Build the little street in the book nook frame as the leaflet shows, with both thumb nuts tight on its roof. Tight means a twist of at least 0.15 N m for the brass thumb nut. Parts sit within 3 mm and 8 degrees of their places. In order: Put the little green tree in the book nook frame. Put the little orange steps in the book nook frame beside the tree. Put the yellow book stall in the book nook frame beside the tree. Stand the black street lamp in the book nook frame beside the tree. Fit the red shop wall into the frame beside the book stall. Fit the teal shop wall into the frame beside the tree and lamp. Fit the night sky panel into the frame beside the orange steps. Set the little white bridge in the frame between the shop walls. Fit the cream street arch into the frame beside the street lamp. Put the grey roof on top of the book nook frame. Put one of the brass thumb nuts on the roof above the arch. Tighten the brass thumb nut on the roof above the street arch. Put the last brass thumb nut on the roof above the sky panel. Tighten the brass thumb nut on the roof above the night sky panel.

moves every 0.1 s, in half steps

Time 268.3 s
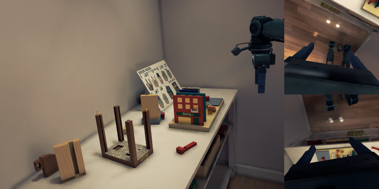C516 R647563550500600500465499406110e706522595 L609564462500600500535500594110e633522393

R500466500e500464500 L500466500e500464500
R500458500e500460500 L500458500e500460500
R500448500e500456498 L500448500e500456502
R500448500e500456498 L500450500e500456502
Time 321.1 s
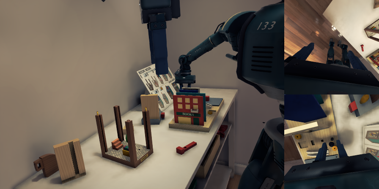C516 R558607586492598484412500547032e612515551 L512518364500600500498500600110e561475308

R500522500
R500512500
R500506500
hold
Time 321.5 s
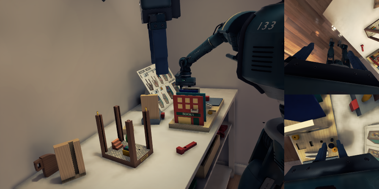C516 R558610586491598484412500547032e610516551 L513518364500600500498500600110e561475308

hold
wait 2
R500500500500500500468
hold
hold
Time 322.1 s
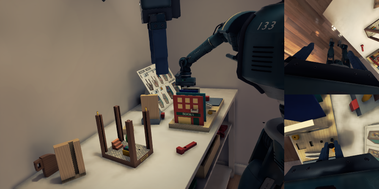C516 R558610586491598484412500547017e610516551 L513518364500600500498500600110e561475308

hold
hold
hold
R500488500
R500468500
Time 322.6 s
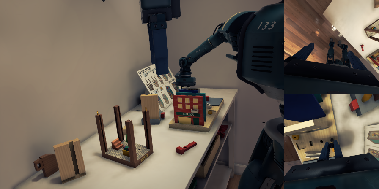C516 R558609586491598484411500547016e610516551 L513518364500600500498500600110e561475308

R500442500
R500414500e540488491
R500390500e540488491
R498376500e536484489
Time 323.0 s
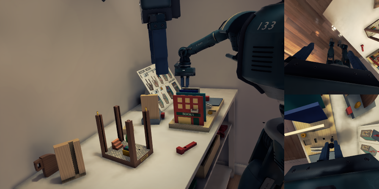C516 R558592586491598485412499547016e618513549 L513518364500600500498500600110e561475308

R498370498e524482493
R496368496e518484492
R483378476498492500500e504490498
R463402443498478498500
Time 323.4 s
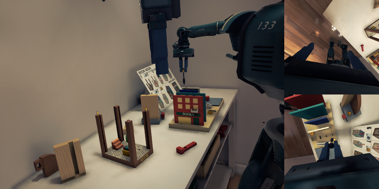C516 R557564584491598484411499545016e622510548 L513518364500600500498500600110e561475308

R444436415500466500500
R432470396500460500500
R429492388498458500500
R427500386498458500500
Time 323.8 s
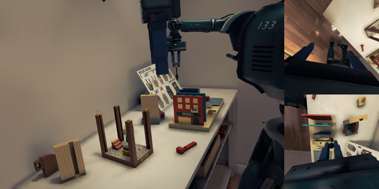C516 R544556564497599483402500519016e616510549 L513518364500600500498500600110e561475308

R429500386500458500500
R429500386500458500500
R429500388498456500500
R427500388498456500500
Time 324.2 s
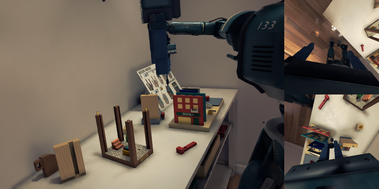C516 R528556540502599483401500488016e601513552 L513518364500600500498500600110e561475308

R429498388500458500500
R429498388500458502500
R428498390500458502500
R428500390500458500500e381520465
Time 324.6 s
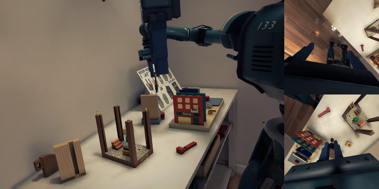C516 R515556519507599484408500461016e577520549 L513518364500600500498500600110e561475308

R428500390500458500500
R426498390500458502500
R430500392500458500500e391500434
R436500403500462500500e406486432
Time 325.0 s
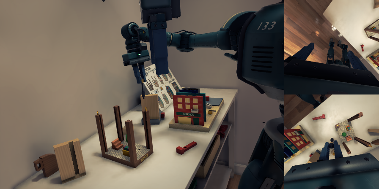C516 R498556493512598488427501432016e552522537 L513518364500600500498500600110e561475308

R450498423500470502500e431474444
R465500447500480502500e457478461
R479500470500488502500
R488500484
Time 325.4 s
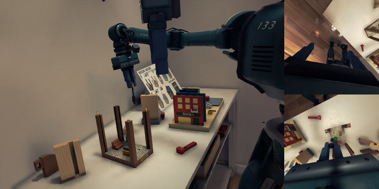C516 R489555481514599490440501420016e542518528 L513518364500600500498500600110e561475308

R494500492500498500500
hold
hold
hold
hold
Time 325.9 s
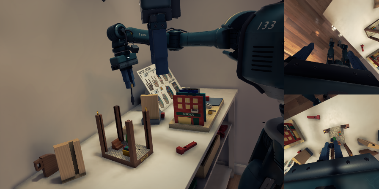C516 R488555480514599490440501420016e541518527 L513518364500600500498500600110e561475308

hold
R504520502498500500500
R504544502496500500500
R502570502
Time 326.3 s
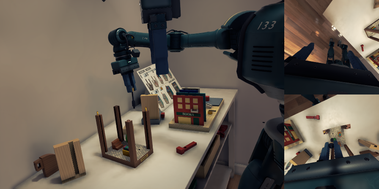C516 R489561480514598489440499420016e542520528 L513518364500600500498500600110e561475308

R500588500498500500500
R502600500
R502604500
R500606500
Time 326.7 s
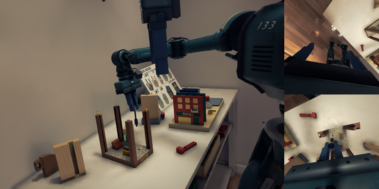C516 R489583480514598488440499420016e543528529 L513518364500600500498500600110e561475308

R500604500
R500594500
R500578500
R500556500
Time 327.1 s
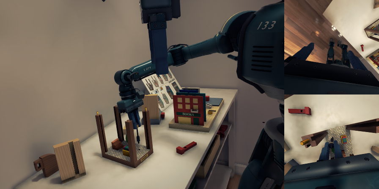C516 R489601480514598488440499420016e544536527 L513518364500600500498500600110e561475308

R500538500
R500522500
R500512500
hold
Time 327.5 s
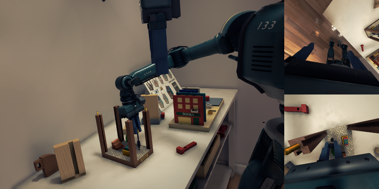C516 R489606480514598488440499420016e544538526 L513518364500600500498500600110e561475308

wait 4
R498500498500498500500
R498502496
hold
R500504500
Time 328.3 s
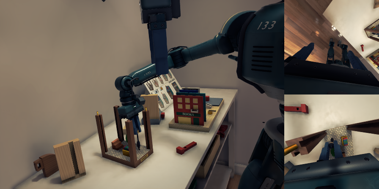C516 R489606480514598489441499419016e543538526 L513518364500600500498500600110e561475308

R500508500
R500512500
R500512500
R500512500
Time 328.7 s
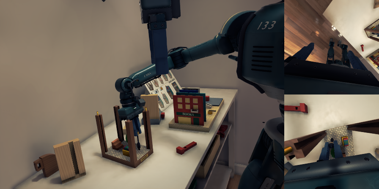C516 R489608480514598489441499419016e543539525 L513518364500600500498500600110e561475308

R500514500
R500514500
hold
hold
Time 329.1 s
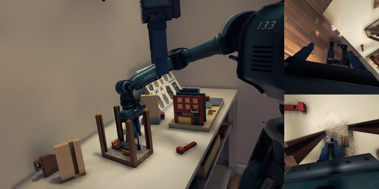C516 R489610480514598489441499419016e543540525 L513518364500600500498500600110e561475308

hold
R500500500500500500516
hold
hold
hold
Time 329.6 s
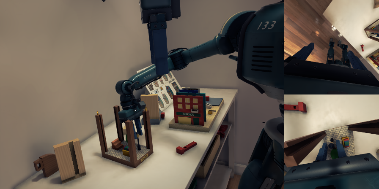C516 R489610480514598489441499419032e543540525 L513518364500600500498500600110e561475308

hold
hold
R500492500
R500478500
R498454500
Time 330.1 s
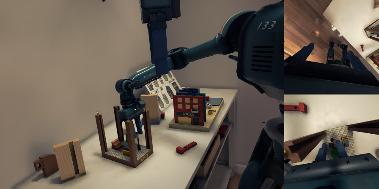C516 R489608480514598489441499419032e543539525 L513518364500600500498500600110e561475308

R500430500
R500404500
R500386500
R502374502e498446512
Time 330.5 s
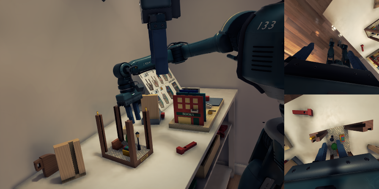C516 R489589480513598488441499419032e543532528 L513518364500600500498500600110e561475308

R508372506
R527394525502498500500
R559432549504496502500
R582474570504494504500
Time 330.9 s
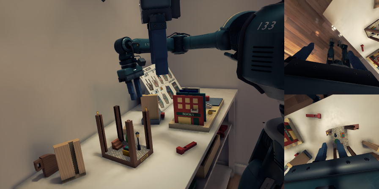C516 R493569483513599490442499419032e548523534 L512518364500600500498500600110e561475308

R594506578502494506500
R596528580502494506500
R596534582504494504500
R596532582504494504500
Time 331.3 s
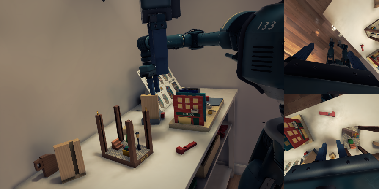C516 R513570499508599493445498416032e572521548 L513518364500600500498500600110e561475308

R596530580504494506500
R596530580504492506500
R596530580504492506500
R592528576504494504500e630464493
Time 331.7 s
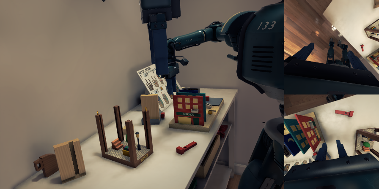C516 R536577519503600497450499413032e602514552 L513518364500600500498500600110e561475308

R582526568504496504500e610472483
R565522555504496504500e584478480
R545514539
R527508525502498502500
